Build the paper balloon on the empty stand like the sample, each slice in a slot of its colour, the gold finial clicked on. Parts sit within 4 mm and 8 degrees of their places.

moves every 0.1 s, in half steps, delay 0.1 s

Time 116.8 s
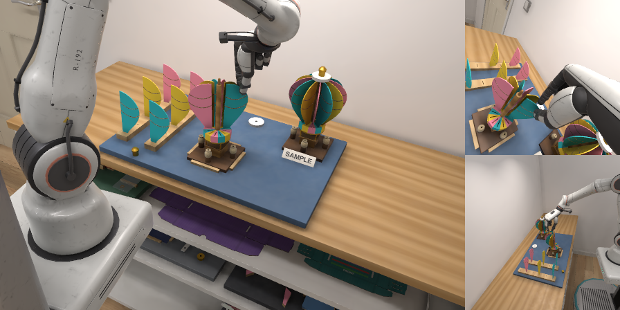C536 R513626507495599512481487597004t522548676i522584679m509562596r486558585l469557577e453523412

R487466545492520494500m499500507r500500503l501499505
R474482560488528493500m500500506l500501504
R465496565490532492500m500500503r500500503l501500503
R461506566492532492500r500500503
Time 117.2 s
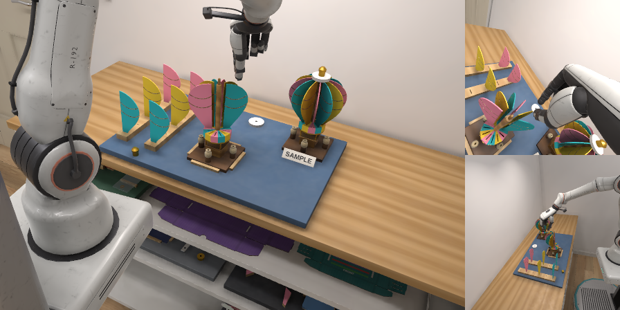C536 R510621518500600504498496600003t522549676i523584679m509562604r486558590l469556583e448522413

R458514562494532491500r500500503
R457520558496530493500r500500503
R456522554498526492500r500499502
R457524552500524494500
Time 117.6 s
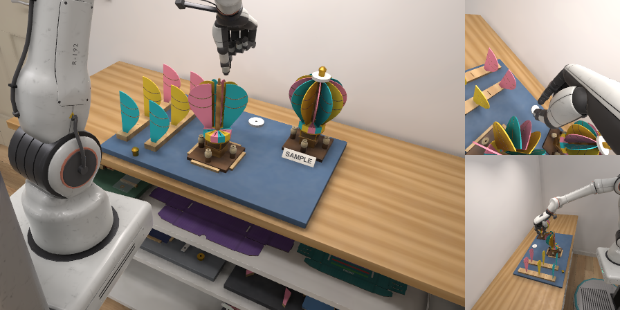C536 R502625531505600498521501598002t522549676i523584679m509561605r486558593l470555584e444522417

R458526548503522495500
R460528547505522495500
R460528547504520493500
R458528548507518494500
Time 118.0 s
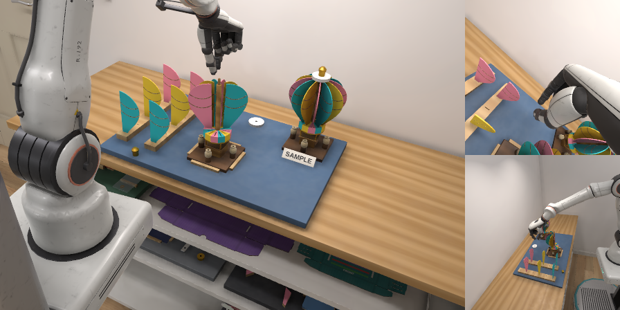C536 R493631542508600498537499593002t522549676i523584679m509561605r486557594l470555584e442524423

R457530548507518494500
R465530540507516494500
R471530530507512496500
R482526519505508497500
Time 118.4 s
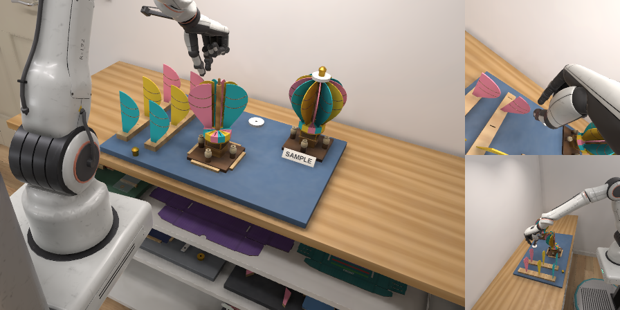C536 R485637552512599500549494587002t522549676i523584679m509562605r486557594l470555584e440527431

R491520506
R498510500
hold
hold
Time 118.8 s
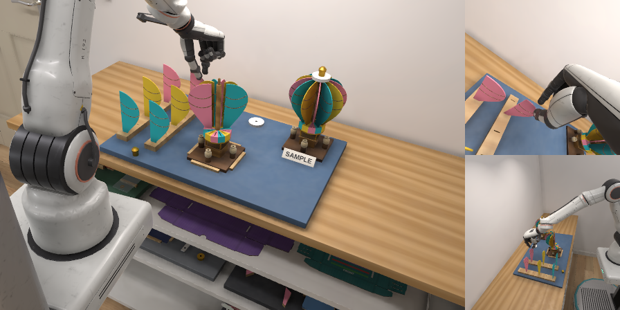C536 R483641554513599501551492586002t522549676i523584679m509561605r486557594l470555584e440528434

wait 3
R503498495
hold
R501498498
hold
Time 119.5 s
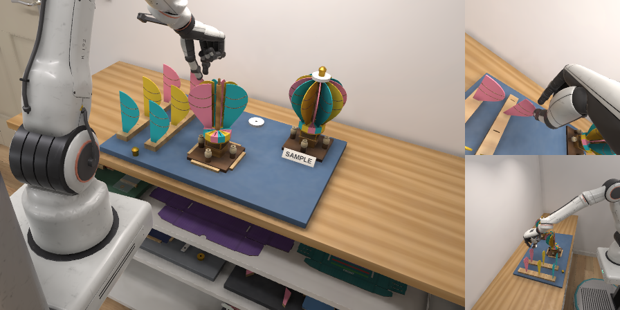C536 R484641554513599502551492586002t522549676i523584679m509562605r486557594l470555584e440528434

hold
R500516498t500503500i500496500
R500532498t500504500i500494500
R500534498t499504500i500494499
R501522498t500504500i501493499
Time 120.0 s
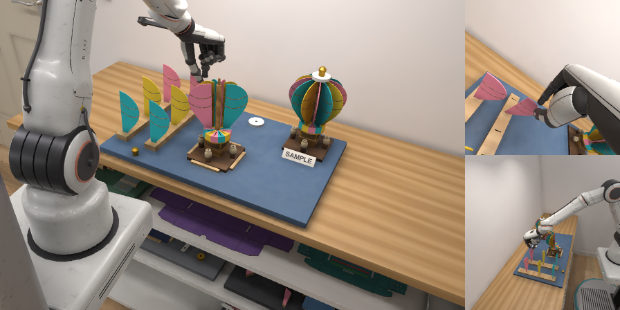C536 R484645554513599501551492586000t522551676i523581679m509561605r486557594l470555584e440529436

R501510496t500504500i501494500
R500502498t500504500
R500498498t500501499i500499499
Rt501504498i501495497m500500499r500500498l500500499
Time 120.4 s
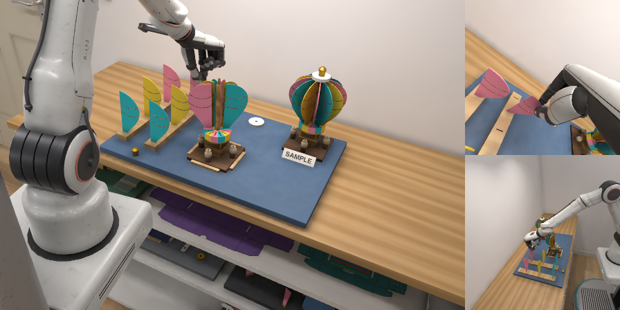C536 R484648554513599502551492586000t521555677i523576679m509561605r486557594l470555584e440530437

Rt501508497i501492496m500500495r500500496l501500496
Rt501511497r500500496
R500488498i501492497m500500495r500500496l501501496
R500476498t501508498m500500496r500500496l501501496
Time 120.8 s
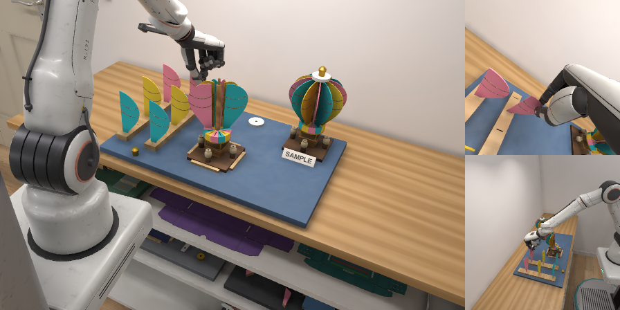C536 R484648554513599502551492586000t521556676i523575678m509562601r486557590l470555581e440530438

R501462498i502490497m500500496r500500496
R501458498t501507498m500500496r500501496l500501497
R500470498m500500496r500501496l500501497
R500488498m500500496r499501496l500501497
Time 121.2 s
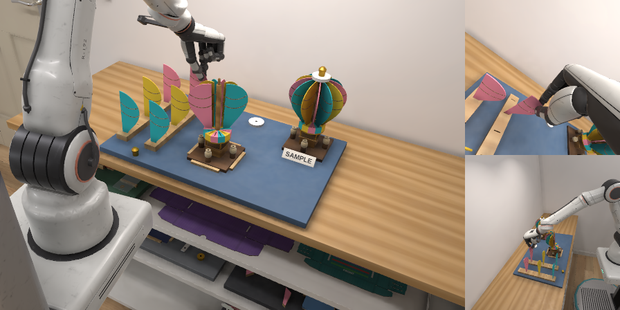C536 R484641554513599502551492586000t521557676i524575678m509562596r486557586l470557577e440528434

Rm500500496r499501497l500501497
hold
R503498495m500501497r500502498l500501498
R512494489
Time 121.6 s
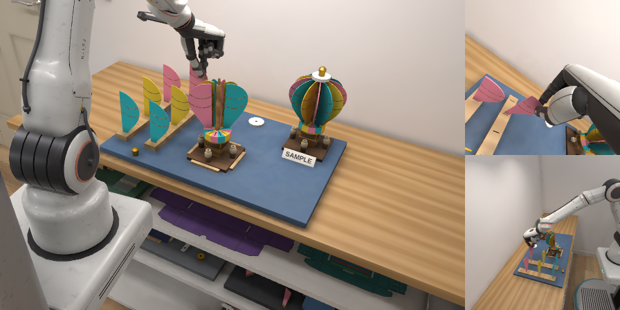C536 R484640554513599502551492586000t521556676i524575678m509562591r486558581l469558573e440528434

R523490478498498500500m500502498r500502499l500501499
R544482460496496501500r499502499
R564474444496496499500
R579470430497494497500
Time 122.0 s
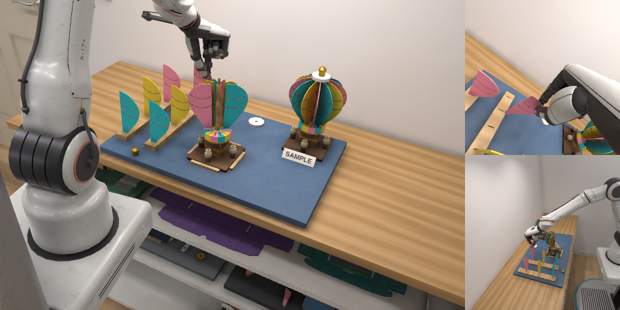C536 R489638549513599500550493587000t521556676i524575678m509564589r486560580l469559572e441527431

R588470422497494497500
R589470422495496497500
R589470422495496495500
R585470421496494493500
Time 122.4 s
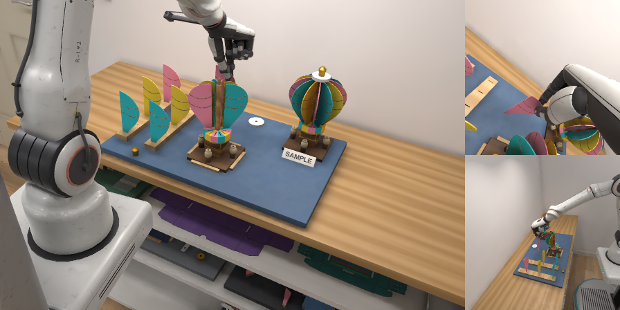C536 R507632534515599499546494589000t521556676i524575678m509564589r485561580l469559572e443523421

R584468417496494493500
R574470417496496493500
R558474421499496494500
R536476429499494496500
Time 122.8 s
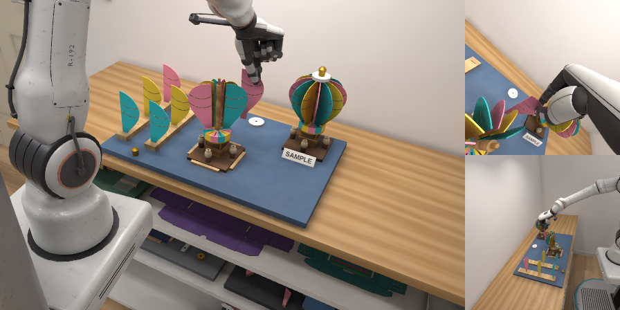C536 R525626516520598498542494590000t521556676i524575678m509564589r485561580l469559572e443521412

R512480435498494499500
R482484445499492502500
R457488453501490506500
R444494467504490507500
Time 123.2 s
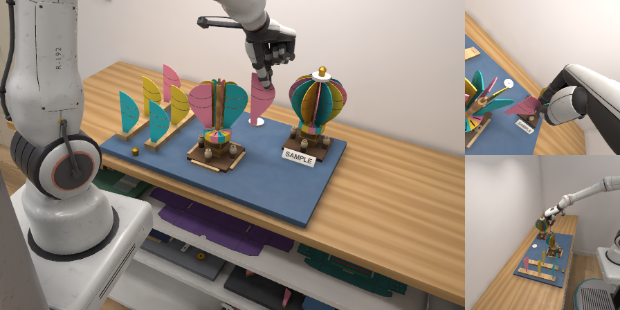C536 R528621502520598499537493592000t521556676i524575678m509564589r485561580l469559572e439519404

R439500478504490509500
R448508490502494508500
R460514498500496506500
R474516503
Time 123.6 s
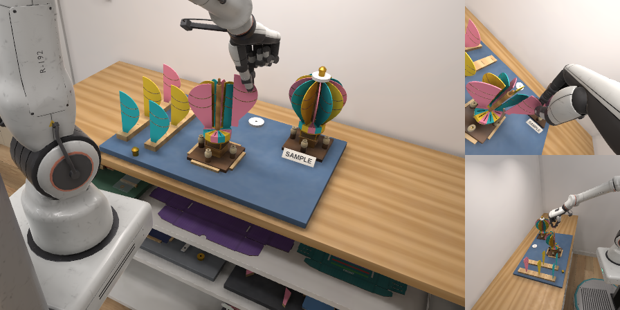C536 R517621497516599504532491594000t521556676i524575678m509564589r485561580l469559572e432518397

R484510502
R492504500
hold
hold
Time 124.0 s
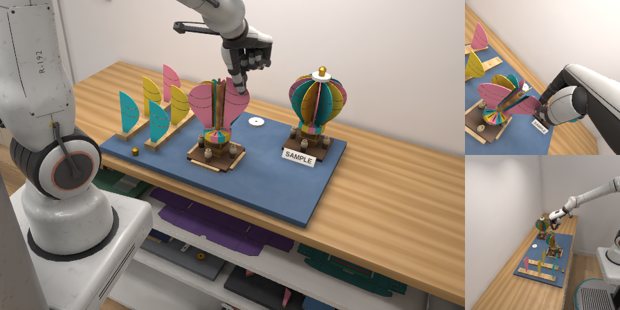C536 R513623498514599504531492595000t521556676i524575678m509564589r485561580l469559572e431518396

hold
Rt502508498
hold
hold
hold
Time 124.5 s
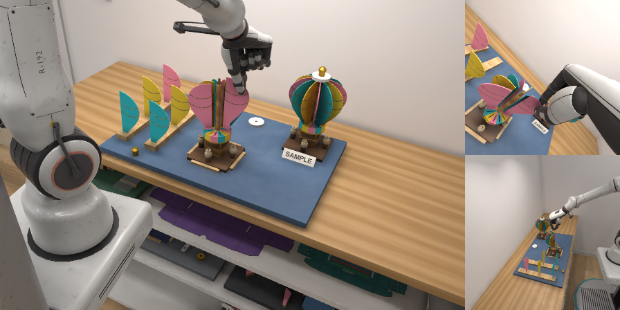C536 R513623498514599504531492595000t522556676i524575678m509564589r485561580l469559572e431518396

hold
R500500500
hold
R498500500
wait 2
R501502498
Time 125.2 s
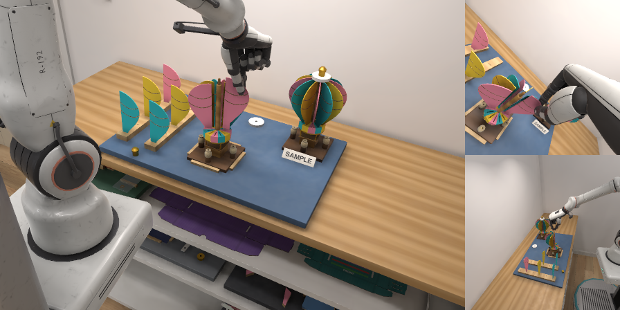C536 R512624498514599504531492595000t522556676i524575678m509564589r485561580l469559572e431518397

R501506498
R500510498
R500512498
R500514500
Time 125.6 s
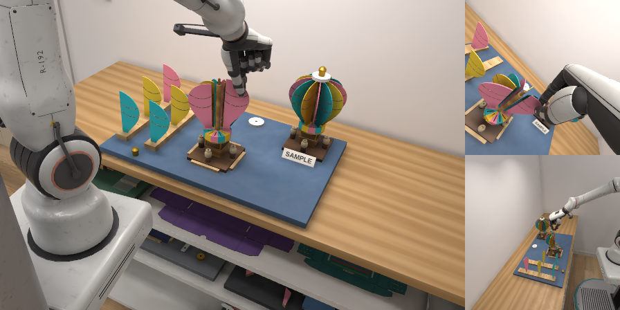C536 R513625498514599503531492595000t522556676i524575678m509564589r485561580l469559572e432518397

R500516500
R498516500
R500514500
hold
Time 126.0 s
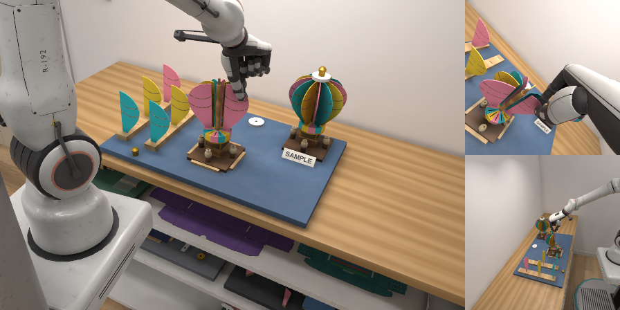C536 R513629498514599503531492595000t522556676i524575678m509564589r485561580l469559572e433519398

R500502498
hold
hold
Rt502506498i501493497
R500500500t500502499i500498499
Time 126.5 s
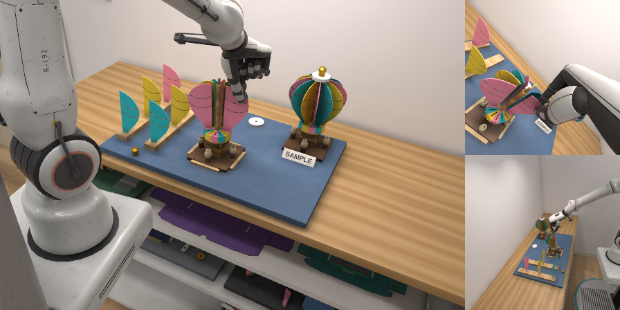C536 R513630498514599504531492595000t522556676i524575678m509564589r485561580l469559572e433519399

Rt500499500i500501500
R500500498i500501500
Rt500498500i500502500
Rt500497500i500502500
R500494500t500494500i499507500m500499502r500499502l500499502
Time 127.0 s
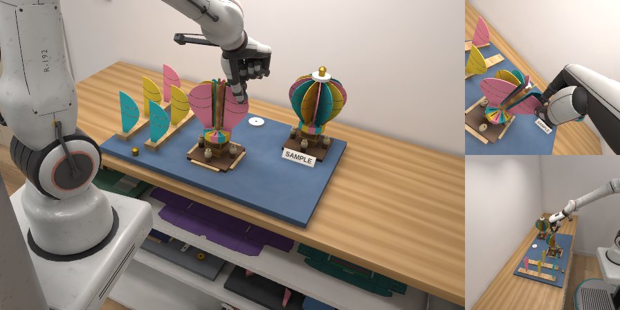C536 R513630498514599504531492595000t522555676i524577678m509564589r485561580l469559572e433519399

R500486500m500500503r501496505
R500472500t500497500m500498510r500497509l501497507
R499462504i499502500m500499506r500500506l501499504
R492454518500502498500m500499509r500500504l501498507
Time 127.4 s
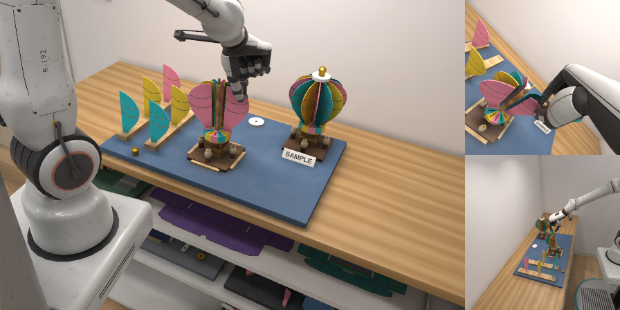C536 R513627498514599504531492595003t521549676i523583678m509563593r486557585l469558575e433519398

R480454534497504497500m500500508r500500503l501499506
R465462550497506497500
R453476559497508497500r500500503
R440490563497508497500m500500501r500500503l501500501
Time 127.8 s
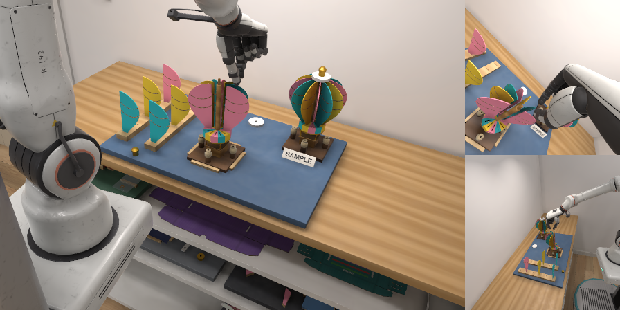C536 R509618505516599502534493594002t521549676i522584678m509562604r486557590l470556583e431518397

R432504556497508497500m500500501
R430520549497508497500r500500502l500500501
R426532543499510496500
R427544537499510496500
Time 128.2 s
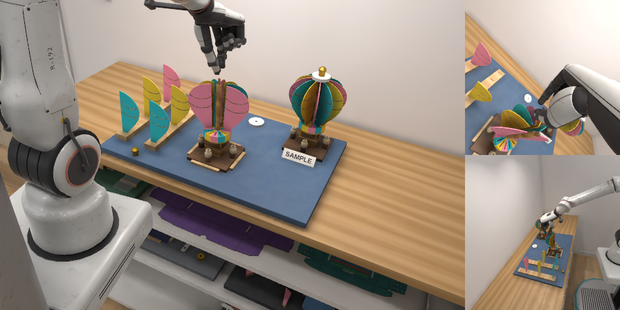C536 R495619518519598497539495592003t521549676i522584678m509562605r486557593l470556584e432519400

R428552533501508496500
R433558529501508496500
R435560527503510495500
R448552522503508495500
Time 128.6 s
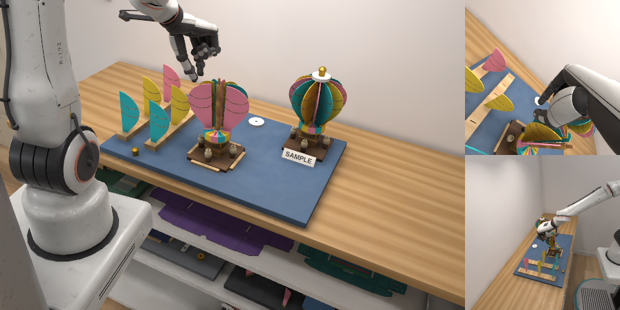C536 R480630525523597495546494589003t521549676i522584678m509562605r486557594l469556585e433519408

R460546514503506497500
R481530505
R494520500
R500506498500500500500
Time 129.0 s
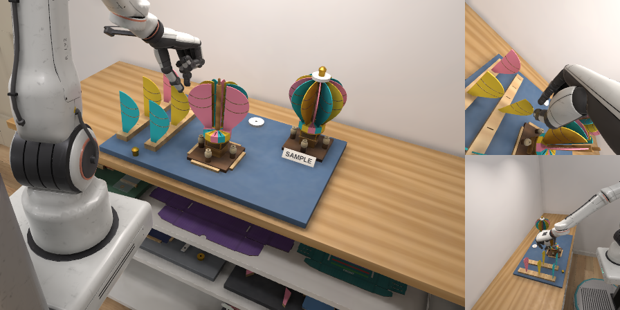C536 R471640529525597495550491586003t521549676i522584678m509562605r486557594l469556585e432521416

R500502498
hold
hold
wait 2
R501498498
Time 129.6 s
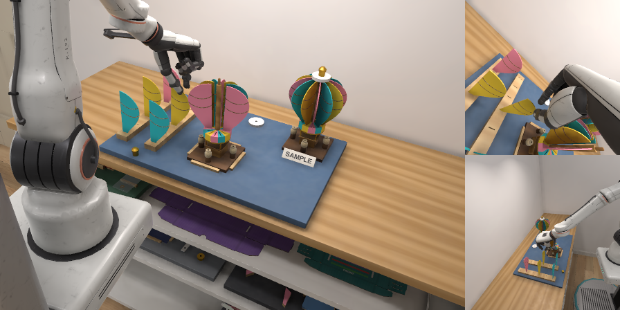C536 R471641529525597495550492586003t521549676i522584678m509562605r486557594l469556585e432521417

hold
R501498498
R501498498
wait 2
R501516496t500504500i501495500
R499532496
R500532498t500504500i500495500
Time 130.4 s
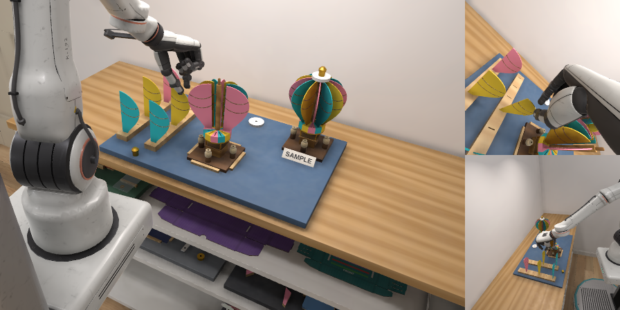C536 R471642529525597495550492586001t521550676i523583678m509562605r486557594l469556585e432521417

R500522498t500504500i500495500
R501512496i500495500
Rt500504500i501495500
Rt499500500i500499500
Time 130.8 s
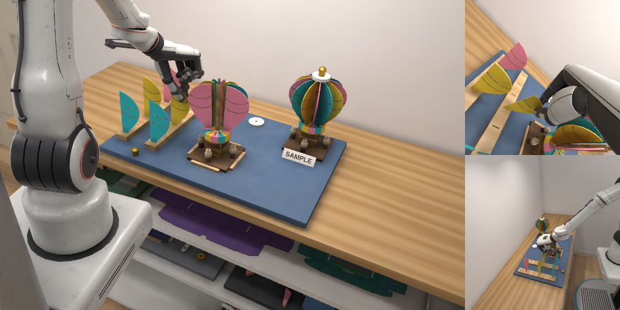C536 R471648529525597495550492586000t522555677i523577679m509562605r486557594l469556585e432522421

Rt500504499i501495498m500500499r500500499l501500499
Rt500507497i501492496m500499495r500500496l501500496
R500496500t501510496i502490496
R500488498t501509497m500500495r500500496l501501496
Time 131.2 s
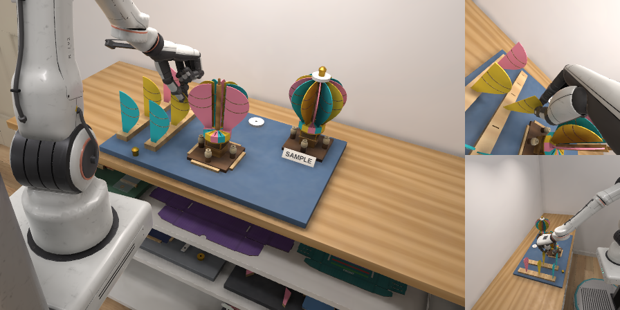C536 R471648529525597495550492586000t521556677i523575678m509562604r486557592l470556583e432522421

R501478498m500500495r500500496l501501496
R501464498r500500496
R501456498m500500496r500501496l500501497
R500468498m500500496r500501496l500501497
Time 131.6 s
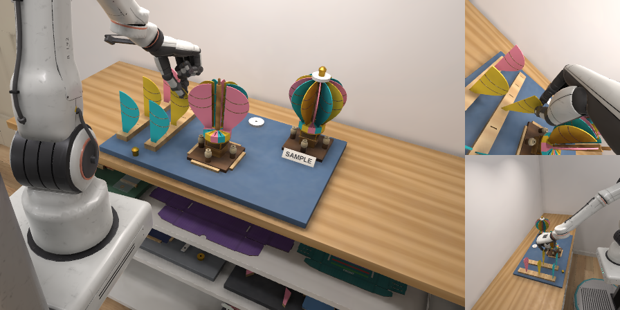C536 R471644529525597495550491586000t522556676i524574678m509561597r486557587l470557578e432522418

hold
Rm500500496r499501496l500501497
hold
R501498496m500501497r499501497l500501498
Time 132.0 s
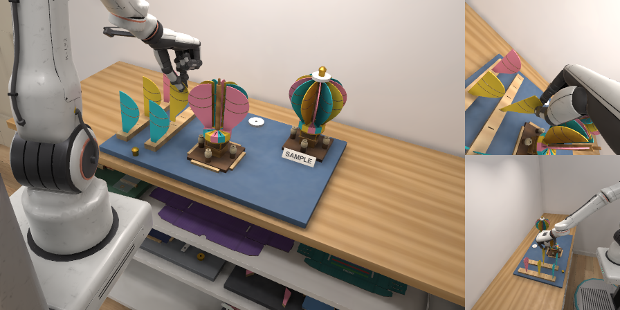C536 R471640529525597495550492586000t522556676i524574678m509562593r486558583l470558575e432521416

R499492488500502500500m500502498r500502498l500501498
R498484476500504502500
R492470452501508504500
R491460432501510504500
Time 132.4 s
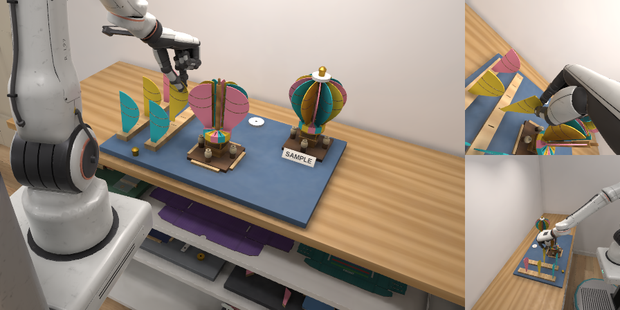C536 R470638527525597495551492586000t522556676i524574678m509564590r486560580l469559572e431520413

R494450421499510504500
R504450418497512505500
R522456424497512503500
R542460430498512499500
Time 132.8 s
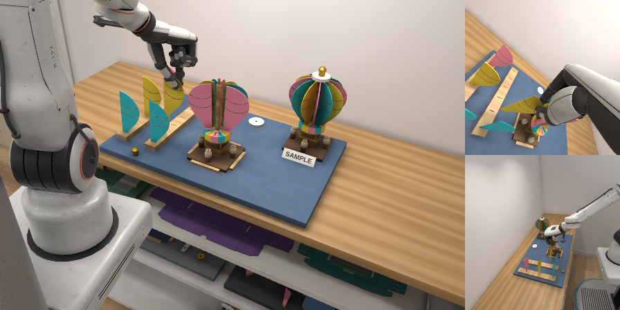C536 R469629511522597494558492581000t522556676i524574678m509564589r486560579l469560572e429518394

R564466434497512497500
R581472436495512497500
R595478443495512495500
R599486452494512493500
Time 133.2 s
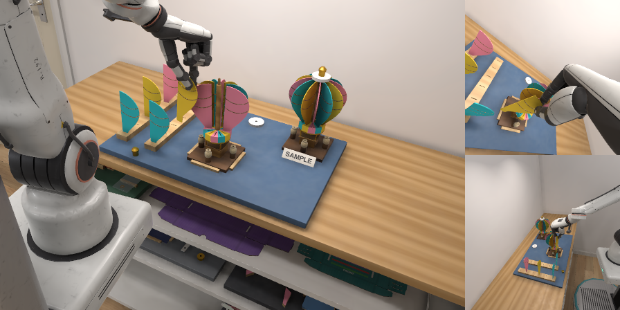C536 R482621496522597491565492576000t522556676i524574678m509564589r486560579l469560572e426520381

R603494466497512495500
R600502479497510495500t502509497i501492497r499501500
R582506491499508494500
R556510502499506496500
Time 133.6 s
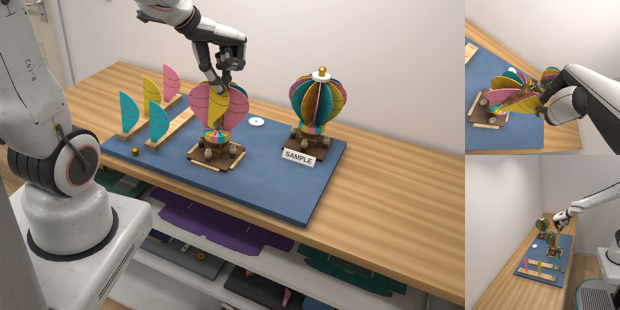C536 R503620488523596487570493571000t522556676i524574678m509564589r486560579l469560572e424519385

R525512510
R503514514501502496500
R493510512
R491508506
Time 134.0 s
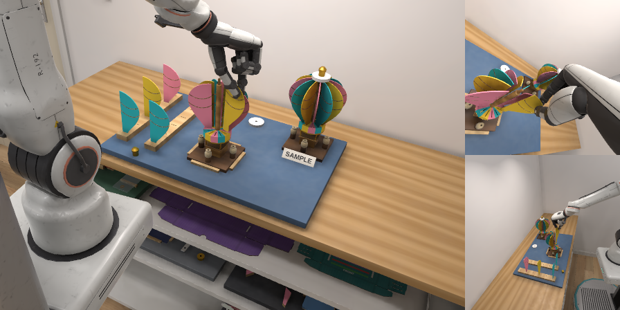C536 R510622490524596486572492569000t522556676i524575678m509564590r485561580l469560572e427519391

hold
hold
R500500500
hold
hold
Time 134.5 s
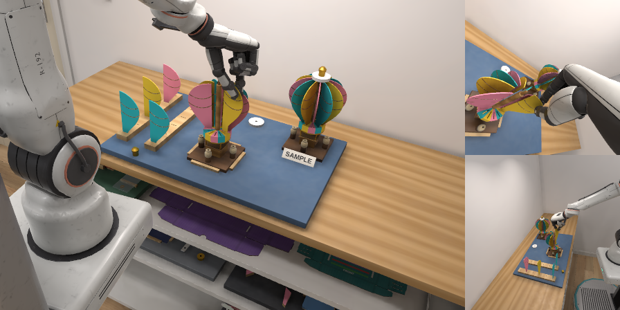C536 R509624491525596486572491568000t522556676i524575678m509564590r485561580l469560572e427519391

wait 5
R498504499
R498508499
R500510498
R500512498
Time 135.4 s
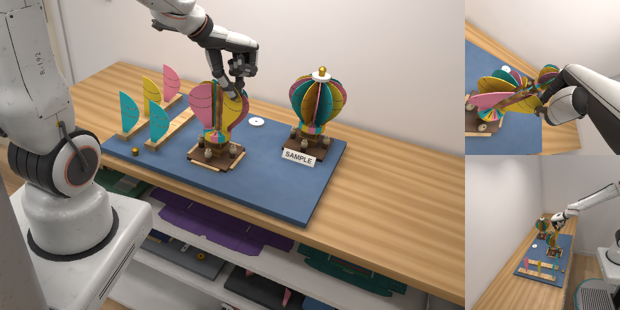C536 R509625491525596486572491568000t522556676i524575678m509564590r485561580l469560572e428519392

R500516498
R500516500
R500516500
R502514500
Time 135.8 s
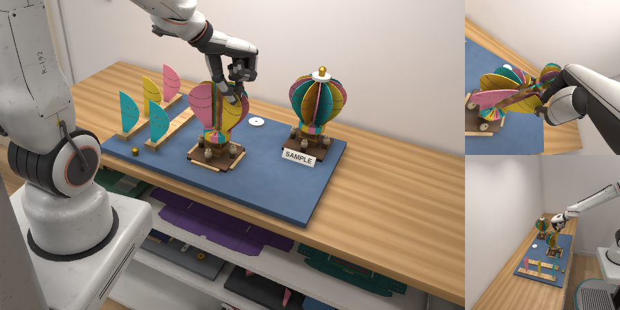C536 R509628491525596486572491568000t522556676i524575678m509564590r485561580l469560572e428518393

hold
hold
hold
R500500498t501504499i501496499
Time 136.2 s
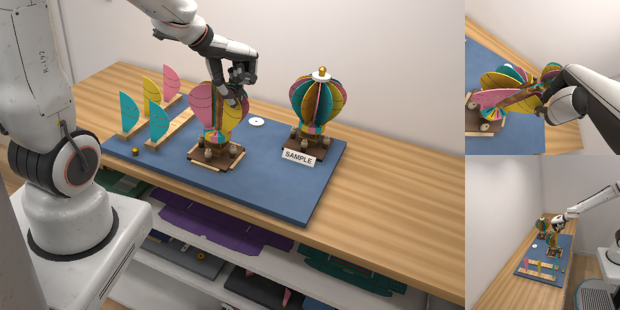C536 R509630491525596486572491568000t522556676i524575678m509564590r485561580l469560572e429518394

R500502498t500501500i500499500
Rt500499500i500501500
Rt500498500i500501500
Ri500502500
Rt500497500i499503500
R502492500t500495500i499506500m500498504r500499502l501498504
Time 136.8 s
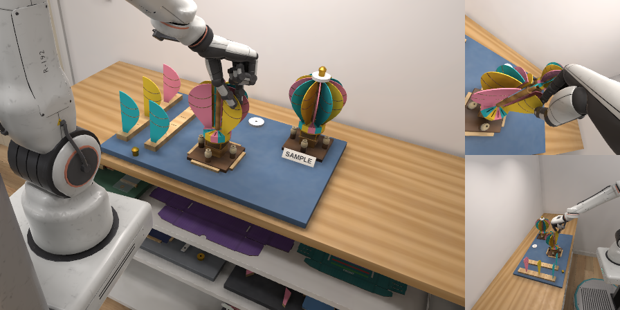C536 R509630491525596486572491568000t522554676i524576678m509564590r485561580l469560572e429518394

R501484498t500496500i499506500m500497506r500497509l500498504
R497472497m500499510r500499507l501497508
R492462494m500500506r500499504l500499505
R475458492500498500500r500500503l501500504
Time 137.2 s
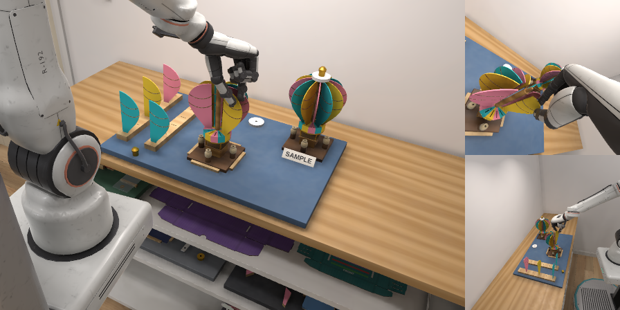C536 R509627490525596486572491568001t521550676i523582678m509561596r486558587l469557577e428518393

R456464490500494500500m500500503r500500503l501500502
R434478490500492500500r500500503l501500502
R416498494499490502500m500500503r500500503l500500502
R403516508497488505500m499500503r500500503l500500502
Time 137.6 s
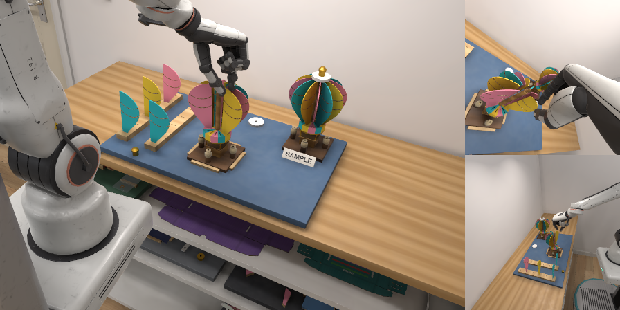C536 R500620489526596488570490571002t522550676i523583678m509562601r486558590l469556582e424519383

R398532522496486507500m499500503r500499502
R399546534496484507500r500499502l501499501
R404554543496484507500l501499501
R408556546496484507500m500500501
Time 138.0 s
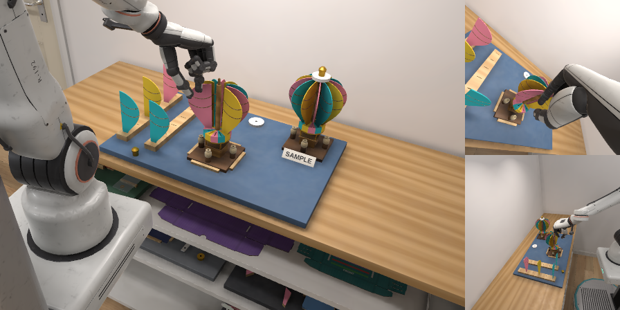C536 R479625493525596489562493578002t522550676i523583678m509562605r486558593l469556584e426520380

R417554546496484507500
R439546536498488507500
R457538525500492506500
R476528512499494504500
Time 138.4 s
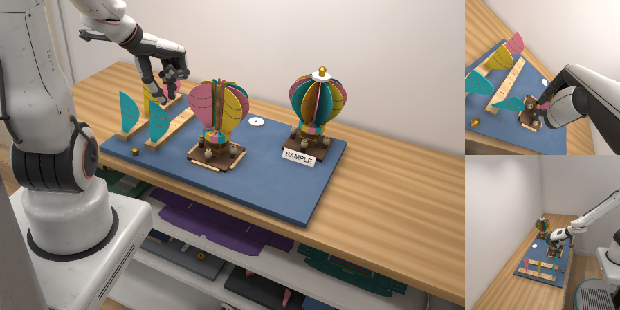C536 R462636502524596488554497584002t522550676i523583678m509561606r486557594l470555584e429518392

R493518504
R500510500
hold
hold
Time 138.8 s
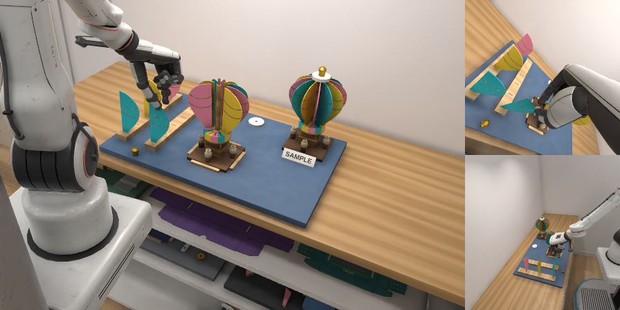C536 R458641504523597487552499586002t522550676i523583678m509561606r486557594l470555584e429518396

hold
R500516498t499503500i500495500
R500532498
R500534498t500503500i501495500
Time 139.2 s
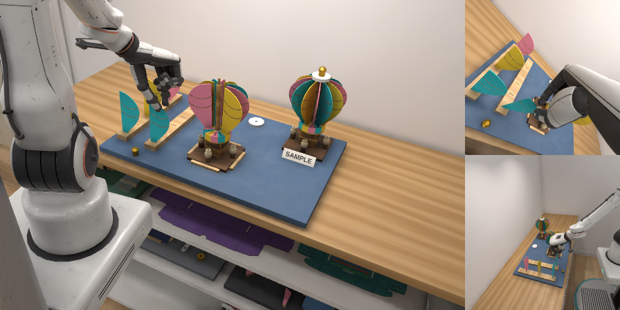C536 R458642504522597488552499586001t521550676i523582678m509561606r486557594l470555584e429518397

R500524500t501503500i501495500
R501512498t500503500i500495500
R501504498t500503501i500496500
Rt500501501i500498500
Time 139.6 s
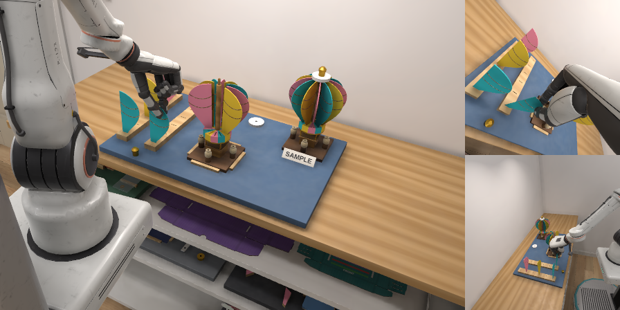C536 R458648504522597488552499586000t521554676i523576679m509561606r486557594l470555584e429519401

Rt501502499i501496498m500500499r500500499
Rt501506497i502492497m500500496r500500496l500501497
R501496498t501509496i502490496m500499495l501501496
R501488498i501491497m500500495r500500496
